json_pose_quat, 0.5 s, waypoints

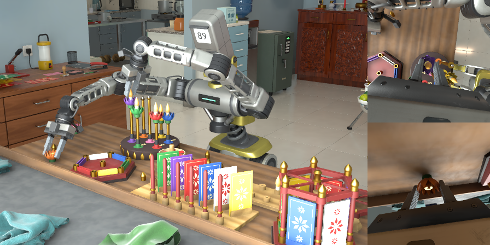R 722 -270 31, 56 13 -82, -23 97 0, 50. L 426 -142 241, -1 -41 -91, -100 3 0, 25. Base. Camera 1665 1308 680, -70 -66 -29, -68 73 -1
{"right": {"position": [0.722, -0.270, 0.031], "rotation": [0.299, -0.108, 0.948, 0.035], "gripper": 0.050}, "left": {"position": [0.426, -0.142, 0.241], "rotation": [0.150, 0.679, -0.703, 0.147], "gripper": 0.025}, "base": [0.000, 0.000, 0.000]}

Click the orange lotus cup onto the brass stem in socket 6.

{"right": {"position": [0.706, -0.267, 0.071], "rotation": [0.298, -0.112, 0.947, 0.036], "gripper": 0.040}, "left": {"position": [0.425, -0.107, 0.284], "rotation": [0.145, 0.687, -0.698, 0.143]}}
